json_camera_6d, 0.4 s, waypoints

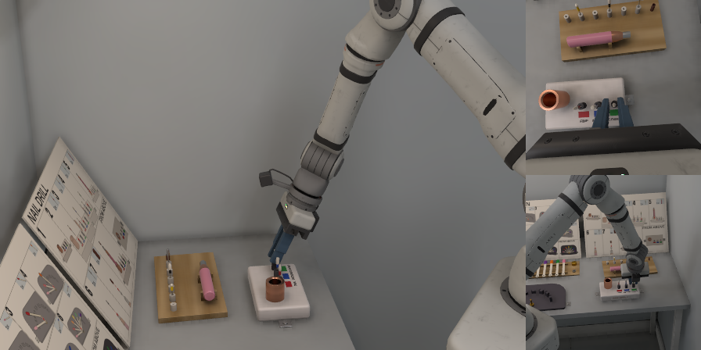R 26 164 1417, -40 87 27, -15 -36 92, 14. Camera 724, 0 -93 -36
{"arm": {"position": [0.026, 0.164, 1.417], "rotation": [-0.903, -0.332, -0.273, -0.148, -0.357, 0.922], "gripper": 0.014}}

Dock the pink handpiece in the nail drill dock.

{"arm": {"position": [0.026, 0.151, 1.413], "rotation": [-0.905, -0.329, -0.271, -0.146, -0.358, 0.922], "gripper": 0.017}}
